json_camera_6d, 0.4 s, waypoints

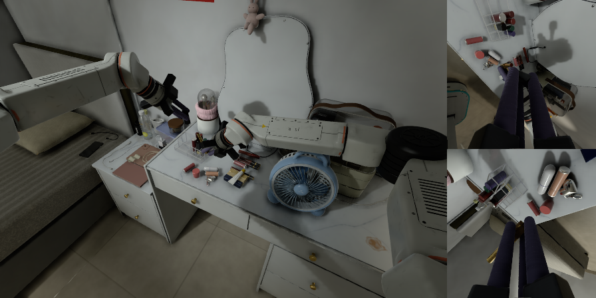R -62 5 830, -50 27 82, 66 73 16, 19. L -136 -119 738, 48 33 81, 41 -90 13, 19. Camera 679, 0 -76 -65
{"right": {"position": [-0.062, 0.005, 0.830], "rotation": [0.562, -0.622, 0.546, 0.661, 0.734, 0.157], "gripper": 0.019}, "left": {"position": [-0.136, -0.119, 0.738], "rotation": [-0.777, -0.274, 0.567, 0.410, -0.903, 0.125], "gripper": 0.019}}

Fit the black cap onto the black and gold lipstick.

{"right": {"position": [-0.101, 0.000, 0.830], "rotation": [0.596, -0.603, 0.529, 0.484, 0.796, 0.363], "gripper": 0.000}, "left": {"position": [-0.129, -0.101, 0.756], "rotation": [-0.776, -0.275, 0.568, 0.410, -0.904, 0.123], "gripper": 0.000}}
